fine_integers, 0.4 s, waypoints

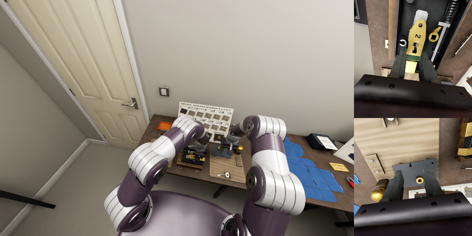R 496 -213 1021, 1 0 -100, -2 100 0, 42. L 438 -38 974, 0 0 -100, 100 2 0, 29. Base. Camera 23 16 1749, 69 16 -70, 22 -98 0
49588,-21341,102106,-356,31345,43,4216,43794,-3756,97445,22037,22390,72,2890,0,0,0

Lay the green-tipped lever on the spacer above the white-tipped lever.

49595,-21372,102099,-357,31345,30,4216,43881,-3642,97224,22098,22451,146,2022,33,-26,10
